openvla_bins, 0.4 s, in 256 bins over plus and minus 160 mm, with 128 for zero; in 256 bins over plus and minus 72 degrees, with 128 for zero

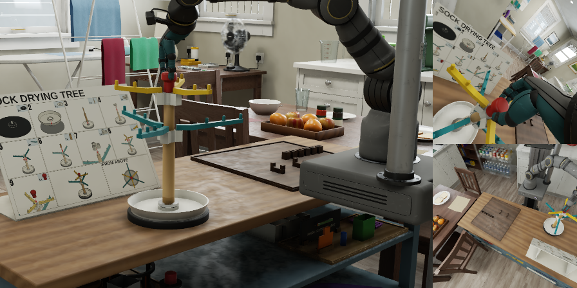R -107 -156 1473, -3 98 21, -31 -21 93, 27, tips 12 18 105, 18 58 106, 3 58 106. Base. Camera 495, 2 -98 -21

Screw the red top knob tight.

128 128 128 128 139 130 41 128 128 128 128 128 128 128 128 128 128 128 128
